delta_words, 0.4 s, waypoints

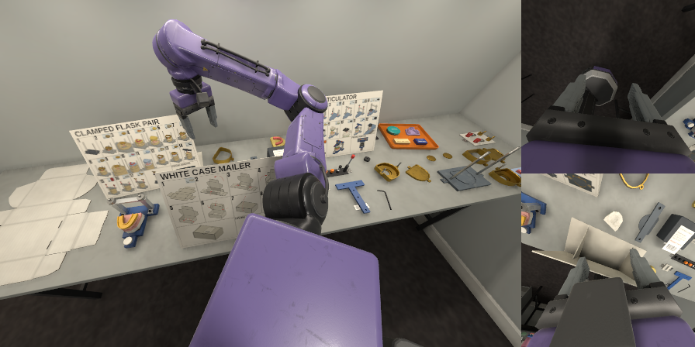R -180 335 444, -1 100 0, 70 0 72, 72. L -466 465 -332, 0 100 0, -48 0 88, 73. Base. Head -70 52. Camera 676, 0 79 62, 100 0 0

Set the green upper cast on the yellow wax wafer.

R right 15 down 167 away 27 ccw 25 open 3 L away 1 tipaway 0 B500500500 E500500
